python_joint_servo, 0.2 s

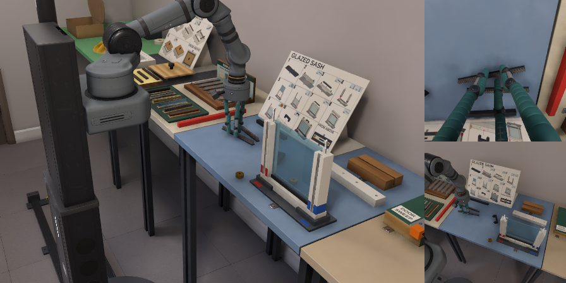R joints -57 63 62 91 -9 32 -53, 549 89 21, -1 0 -100, -63 78 0, 31. Torso joints 875. Base. Camera -292 -1225 769, 44 78 -45, 87 -49 1
arm.servo_j([-0.991, 1.092, 1.077, 1.587, -0.151, 0.563, -0.920])
arm.gripper.move(0.031)
torso.move(0.875)
base.move(0.000, 0.000, 0.000)

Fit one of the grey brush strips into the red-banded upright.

arm.servo_j([-0.997, 1.101, 1.075, 1.595, -0.143, 0.549, -0.923])
